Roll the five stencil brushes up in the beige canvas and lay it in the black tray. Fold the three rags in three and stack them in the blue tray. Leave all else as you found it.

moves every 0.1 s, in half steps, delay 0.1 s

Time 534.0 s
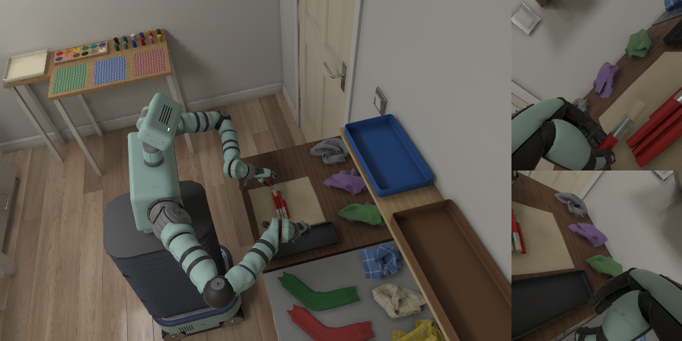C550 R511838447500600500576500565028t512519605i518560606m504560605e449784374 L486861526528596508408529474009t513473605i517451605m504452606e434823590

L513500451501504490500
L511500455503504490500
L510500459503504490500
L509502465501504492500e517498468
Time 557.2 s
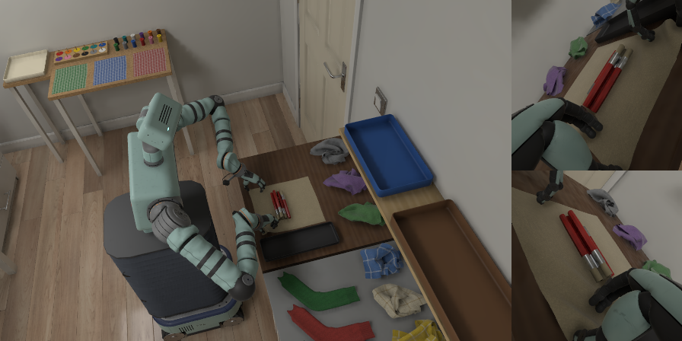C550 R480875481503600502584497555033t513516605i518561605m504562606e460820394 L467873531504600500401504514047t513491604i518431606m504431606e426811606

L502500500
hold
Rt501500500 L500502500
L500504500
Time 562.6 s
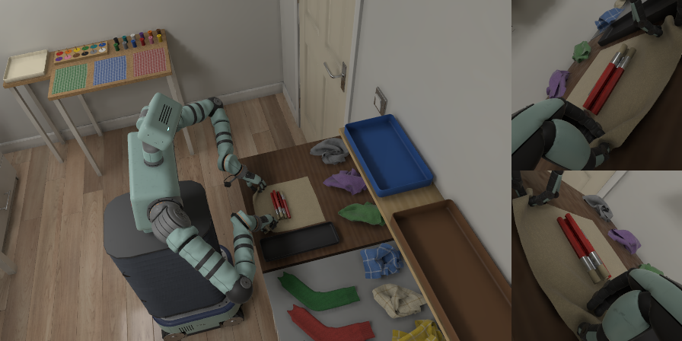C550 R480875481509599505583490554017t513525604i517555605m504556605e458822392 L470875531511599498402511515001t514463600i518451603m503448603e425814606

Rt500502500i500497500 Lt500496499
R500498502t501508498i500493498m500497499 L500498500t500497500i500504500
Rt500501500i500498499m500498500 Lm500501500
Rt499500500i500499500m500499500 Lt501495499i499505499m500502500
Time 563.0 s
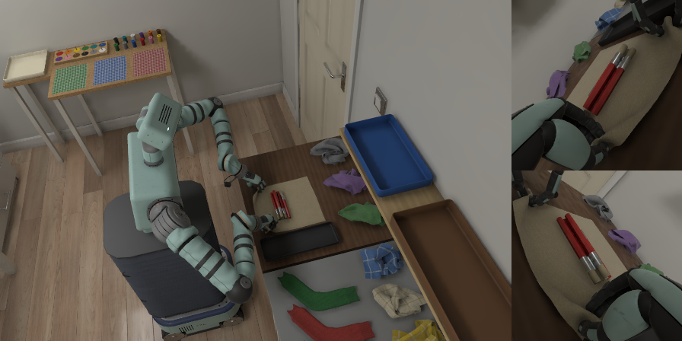C550 R481875481509599505583490554009t514530603i517549604m503553605e458822392 L470875531511599498402511515000t513463601i518452604m503449603e425814606

R498498500t500503499i500497500m500499500 Li499506498
R498498500t499500501i500499501m500497501 Lt501494498m500503500
Rt500503500i500499500m500499500 L498498500t501493498i500507498
Rt501509498i500495498m500496499
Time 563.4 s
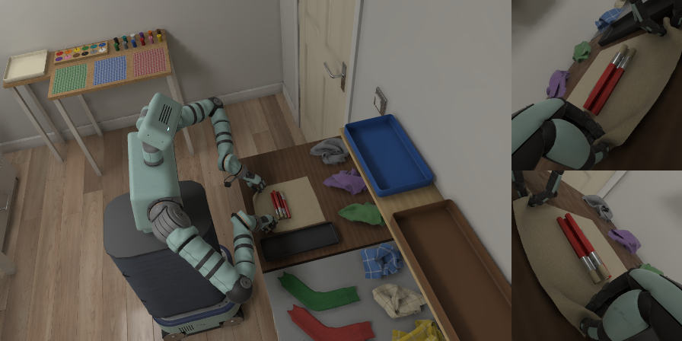C550 R481875481509599505583490554007t513530604i517549605m503551605e458822392 L470875531511599498402511515000t513463602i518451604m503452603e425814606

Rt501514495i500491496m500494498 Lt501493497i500508497
Lt501492497i499509497m500502500
Rt501510496
Ri499492497
Lt501491496m500502499
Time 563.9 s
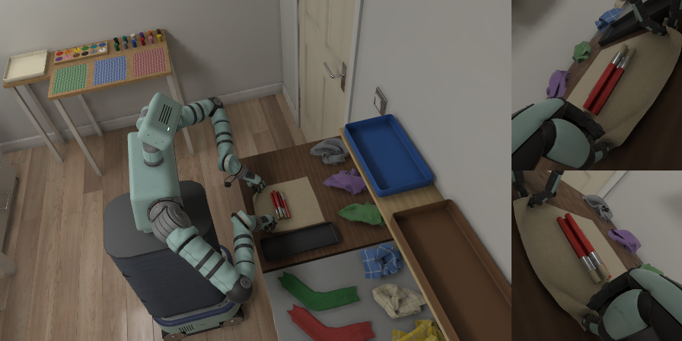C550 R481875481509599505583490554000t514535603i518546604m503547604e458822392 L470875531511599498402511515000t513463602i517451605m503453604e425814606

R500498500 L500498500i500510497
Rt501510496m500497499
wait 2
R502492502500500502500t501511496 L500492500502500502500m501502499
R504484503497500504500 L504486501501500504500e512480498
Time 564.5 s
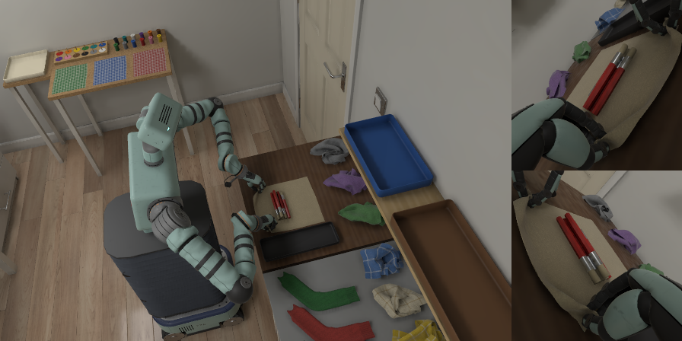C550 R481875481509599505583490554000t513535603i518546604m503546604e458822392 L470875531511599498402511515000t513462602i519452605m503454603e425814606

R506482501495500505500i499491497 L506482501501500506500
R508484503495500507500 L508482501501500506500
R508484503497500506500 L508484501501500506500
R508482503497500506500m500497499 L508484503501500508500
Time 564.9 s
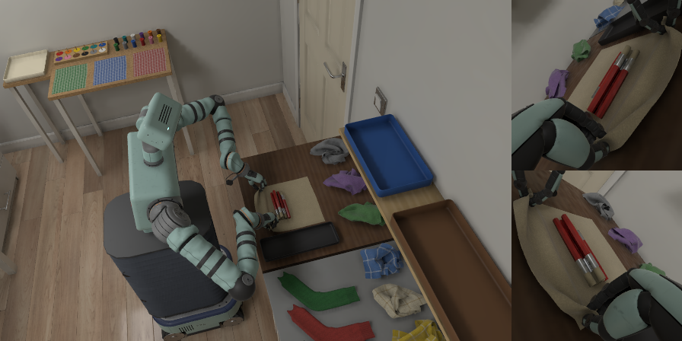C550 R482872482505600503584495555000t513535603i517546605m503546604e461819394 L471872531507600500401507515000t513462602i519452605m504454603e427810605

R508482501495500505500t501512495 L506482503501500508500
R506484501495500505500i500491496 L506484501501500506500
R502488502 L502490498
R500494500
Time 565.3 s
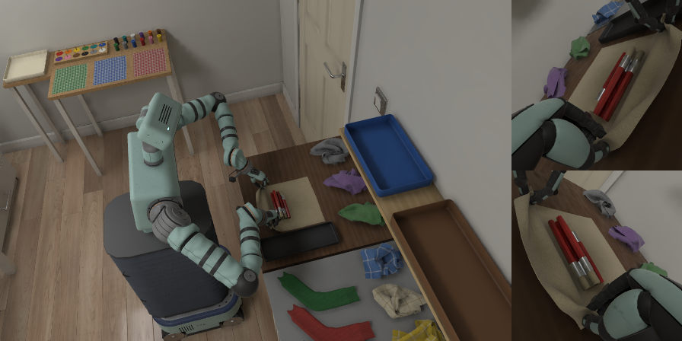C550 R484869482500600500584500555000t513535603i517546605m503546604e464815395 L473869532501600500401501515000t513462602i519452605m504454603e429806605

L498496500
hold
hold
R506492501497502504500 L504492503499496504500
R512486502495504507500 L510486503501494510500
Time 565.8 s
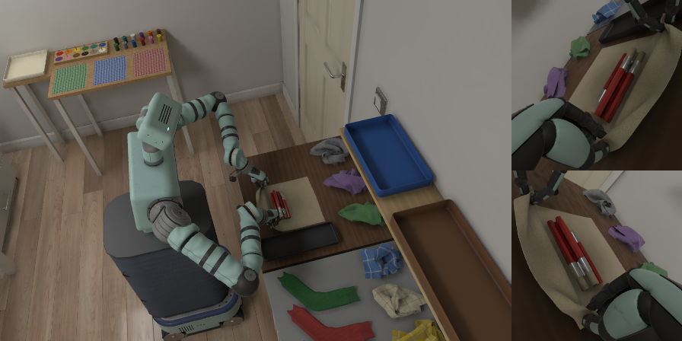C550 R485868482499600499584502554000t513535603i517546605m503546604e464815396 L474868532499600500401499514000t513462602i519452605m504454603e430805605

R512484504495506509500 L514484504502494512500
R512484504495506509500 L514484504500494512500
R512486502495504509500 L514484504501494510500
R512486504495504509500 L512486504501496510500
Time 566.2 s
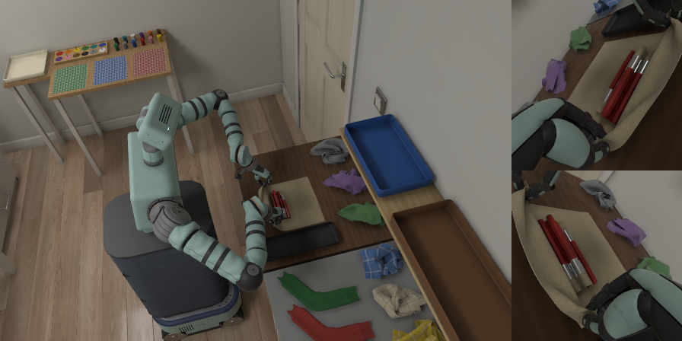C550 R488866483491600495586510551000t513535603i517546605m503545604e467811399 L477866533490600501401490509000t513462602i519452605m504454603e433801603

R514488504495504509500 L512490504503496510500
R514492504492504511500 L512492504502494512500
R514494504492504513500 L514494502500494514500
R516496504492504513500 L516496502500496514500
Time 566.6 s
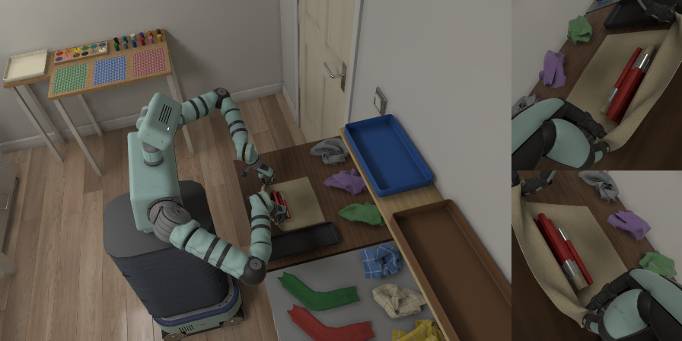C550 R491864483484598491586519548000t513536603i517546605m503544604e470809401 L479864534482598501402482505000t513462602i519452605m504454603e435799602

R516498504492506513500 L516496504502496516500
R516496504492506515500 L516496504502494516500
R516496504492504515500 L516498504500494516500
R514496504494504513500 L516498504500496516500
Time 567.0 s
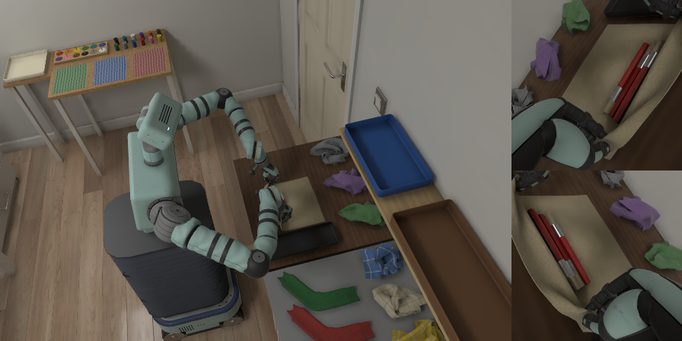C550 R494864484472595486585531543000t513536603i517546605m503544604e473807406 L483864534470595501405470502000t513462602i519452605m504454603e438796598

R514498504494504513500 L514498504500496516500
R514498504492504515500 L514496502500496516500
R514498504492504515500 L514498504500496516500
R514500504492502515500 L514500504500498516500
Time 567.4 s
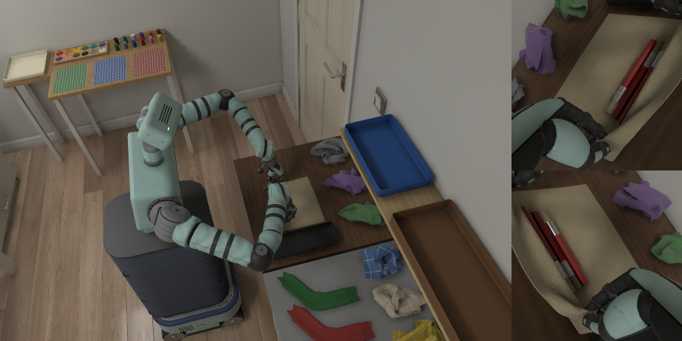C550 R497864485461590482582543538000t513536603i517546605m503544604e475805411 L486864535458591499409458499000t513462602i519452605m504454603e441795595

R512502504494502515500 L512502504500498516500
R512504504494502513500 L512504502500498516500
R512506502494502513500 L512506504500498516500
R512506502492502515500 L512506502500498516500
